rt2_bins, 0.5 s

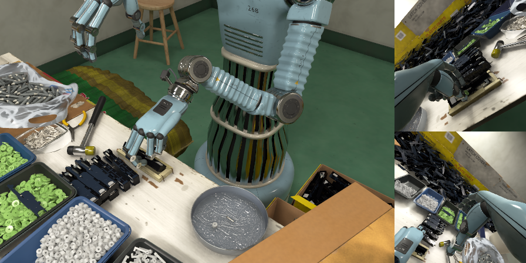R 612 7 319, 0 0 -100, 100 0 0, 108, tips 16 23 126, 25 155 127, 7 155 127, -11 156 122, -28 156 103. L 617 67 37, 5 0 -100, -100 -2 -5, 23, tips 16 -69 128, 25 -108 127, 7 -108 127, -9 -63 71, -21 -60 63. Camera 998 556 626, -58 -49 -64, -65 76 1

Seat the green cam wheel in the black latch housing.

0 128 128 128 128 128 128 0 128 128 128 128 128 128 128 128 128 128 128 128 128 128 128 128 128 151 128 128 128 204 128 129 127 128 128 128 128 128 128 128 128 128 128 128 128
